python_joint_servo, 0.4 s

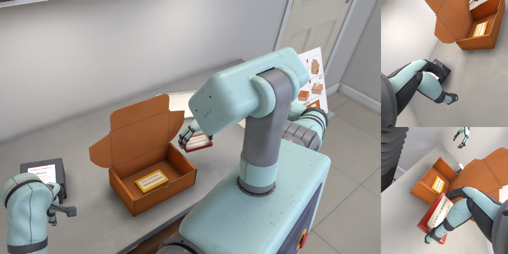R joints 4 70 5 124 116 -83 -10, 368 -310 907, 0 -1 -100, 45 89 -1, 81, tips 12 -16 101, 18 92 102, 4 92 105. L joints 33 31 -3 126 99 -129 45, 441 177 952, 0 0 -100, -71 70 0, 50, tips 12 -8 104, 18 -71 105, 4 -71 105. Torso joints 229. Base. Camera -72 421 1669, 42 -65 -63, -79 -61 10
right.servo_j([0.063, 1.225, 0.085, 2.159, 2.030, -1.441, -0.176])
right.gripper.move(0.081)
right.move_thumb(0.012, -0.016, 0.101)
right.move_index(0.018, 0.092, 0.102)
right.move_middle(0.004, 0.092, 0.105)
left.servo_j([0.582, 0.534, -0.047, 2.204, 1.731, -2.253, 0.788])
left.gripper.move(0.050)
left.move_thumb(0.012, -0.008, 0.104)
left.move_index(0.018, -0.071, 0.105)
left.move_middle(0.004, -0.071, 0.105)
torso.move(0.229)
base.move(0.000, 0.000, 0.000)

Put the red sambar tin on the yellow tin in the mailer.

right.servo_j([0.439, 1.104, -0.274, 2.196, 1.907, -1.486, 0.019])
right.gripper.move(0.080)
right.move_thumb(0.011, 0.005, 0.105)
right.move_index(0.017, 0.074, 0.106)
right.move_middle(0.004, 0.075, 0.106)
left.servo_j([0.580, 0.533, -0.046, 2.206, 1.732, -2.253, 0.787])
left.move_index(0.018, -0.070, 0.105)
